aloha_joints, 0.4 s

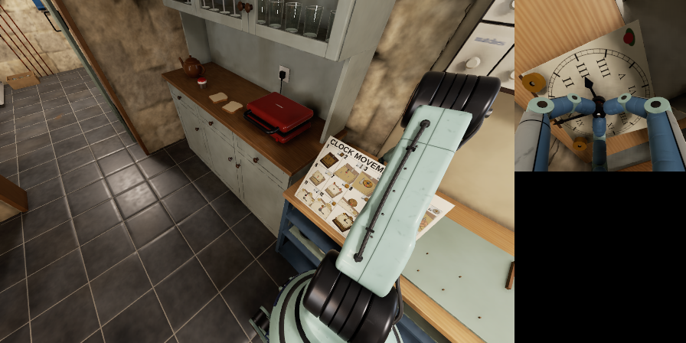R joints 79 46 83 9 50 -115, 88 -581 909, -1 -1 -100, 87 50 -1, 13, tips 0 -16 131, 12 6 131, -12 6 131. Torso joints 281. Base. Camera 32 160 1529, 51 -42 -75, -64 -77 0
[1.386, 0.799, 1.444, 0.158, 0.874, -2.004, 0.09, 0.000, -0.016, 0.131, 0.012, 0.006, 0.131, -0.012, 0.006, 0.131, 0.281, 0.000, 0.000, 0.000]

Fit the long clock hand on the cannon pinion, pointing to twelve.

[1.384, 0.803, 1.441, 0.158, 0.874, -2.003, 0.00, 0.000, -0.011, 0.129, 0.006, 0.002, 0.127, -0.005, 0.003, 0.127, 0.281, 0.000, 0.000, 0.000]
